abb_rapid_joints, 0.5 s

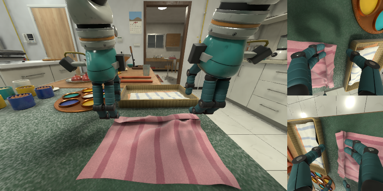R joints 106 65 -80 140 64 -85 -79, 422 -131 75, 39 0 -92, -92 0 -39, 47, tips 0 -33 145, 12 31 146, -12 31 147. L joints 136 52 -114 128 -102 57 106, 429 79 53, 25 -1 -97, 97 0 25, 51, tips 0 36 145, 12 -33 146, -12 -31 147. Torso joints 395. Base. Head 0 22. Camera 190 0 178, 93 0 -38, 0 -100 0
T_ROB_R: MoveAbsJ [105.5,65.2,-79.9,139.8,64.2,-85.4,-79.1], vmax, fine, tool0;
T_ROB_R: g_MoveTo 47.1;
T_ROB_R: Set_thumb [0.0,-33.1,145.5];
T_ROB_R: Set_index [11.5,31.4,146.5];
T_ROB_R: Set_middle [-11.5,30.8,146.7];
T_ROB_L: MoveAbsJ [135.9,51.6,-114.3,127.6,-101.7,56.9,105.8], vmax, fine, tool0;
T_ROB_L: g_MoveTo 51.3;
T_ROB_L: Set_thumb [0.0,36.2,145.2];
T_ROB_L: Set_index [11.5,-33.3,146.4];
T_ROB_L: Set_middle [-11.5,-31.0,146.8];
Set_torso [394.9];
Set_base [0.0,0.0,0.0];
Set_head [-0.1,22.0];

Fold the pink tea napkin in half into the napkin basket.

T_ROB_R: MoveAbsJ [105.6,65.3,-79.8,139.6,64.4,-85.4,-79.4], vmax, fine, tool0;
T_ROB_R: g_MoveTo 46.3;
T_ROB_R: Set_thumb [0.0,-33.1,145.2];
T_ROB_R: Set_index [11.5,30.8,146.4];
T_ROB_R: Set_middle [-11.5,31.2,146.5];
T_ROB_L: MoveAbsJ [136.1,51.7,-114.2,127.4,-101.2,56.9,105.3], vmax, fine, tool0;
T_ROB_L: g_MoveTo 46.2;
T_ROB_L: Set_thumb [0.0,32.9,146.1];
T_ROB_L: Set_index [11.5,-31.9,146.6];
T_ROB_L: Set_middle [-11.5,-31.4,146.7];
Set_base [-0.1,0.2,0.0];
Set_head [0.0,21.9];
